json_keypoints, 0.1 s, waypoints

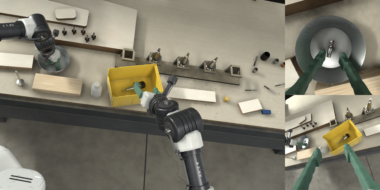R 666 131 370, 36 59 -73, 67 -71 -24, 60. L 551 591 23, 13 5 -99, 36 -93 0, 36. Camera 181 -116 1397, 40 21 -89, 74 -65 18
{"right": {"points": [622.7, 60.2, 457.5, 639.0, 158.8, 380.0, 692.2, 102.4, 360.7]}, "left": {"points": [534.8, 584.7, 141.6, 560.7, 564.6, 22.9, 540.6, 616.7, 22.8]}}

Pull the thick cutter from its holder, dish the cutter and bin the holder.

{"right": {"points": [623.0, 60.6, 457.6, 639.4, 159.3, 380.2, 692.4, 102.9, 360.7]}, "left": {"points": [533.5, 582.4, 181.8, 566.5, 544.6, 62.7, 532.0, 634.0, 63.3]}}
